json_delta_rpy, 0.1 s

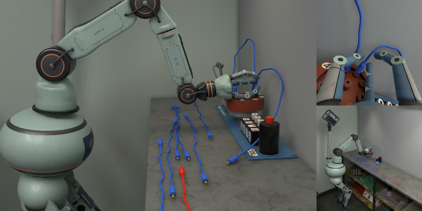R 683 7 163, 100 0 10, 0 -100 5, 25, tips 0 -21 147, 19 11 147, -16 10 146. Base. Camera 331 -1282 432, 0 97 -25, 100 -1 -5

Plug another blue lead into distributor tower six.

{"arm": {"position": {"x": -4.8, "y": -0.2, "z": -0.5}, "grip": 0.19}}
